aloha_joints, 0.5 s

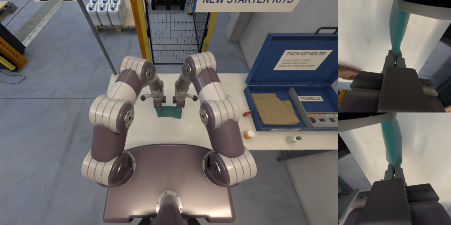R joints -16 62 4 93 2 23 -76, 460 -69 969, -5 0 -100, 100 1 -5, 9. L joints -17 50 28 79 1 25 -74, 463 66 974, -3 0 -100, -100 0 3, 12. Torso joints 908. Base. Head 0 62. Camera 9 0 1764, 47 0 -88, 0 -100 0
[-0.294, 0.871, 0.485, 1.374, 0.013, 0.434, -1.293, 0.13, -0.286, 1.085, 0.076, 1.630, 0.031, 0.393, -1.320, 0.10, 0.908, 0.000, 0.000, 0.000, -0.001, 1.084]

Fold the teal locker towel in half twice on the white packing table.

[-0.299, 0.951, 0.515, 1.326, -0.031, 0.318, -1.248, 0.07, -0.294, 1.181, 0.109, 1.568, -0.034, 0.278, -1.249, 0.05, 0.908, 0.000, 0.000, 0.000, -0.002, 1.084]
